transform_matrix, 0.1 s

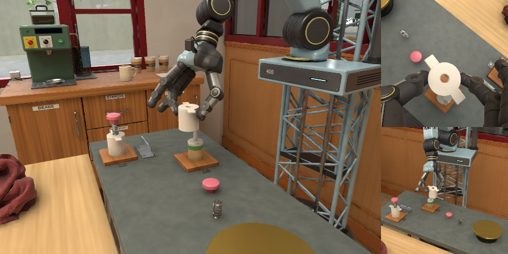R 639 94 177, 45 21 -87, 48 -88 3, 47, tips 0 -37 176, 30 95 176, 0 33 178, -30 102 174. Camera 1034 708 393, -51 -79 -34, -84 55 -2
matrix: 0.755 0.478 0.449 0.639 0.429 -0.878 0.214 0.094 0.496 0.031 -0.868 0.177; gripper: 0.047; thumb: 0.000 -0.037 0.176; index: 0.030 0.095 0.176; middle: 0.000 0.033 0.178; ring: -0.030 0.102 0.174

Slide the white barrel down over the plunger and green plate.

matrix: 0.729 0.534 0.428 0.626 0.473 -0.845 0.249 0.085 0.495 0.021 -0.869 0.184; gripper: 0.032; thumb: 0.000 -0.023 0.173; middle: 0.000 0.011 0.172; ring: -0.030 0.108 0.169
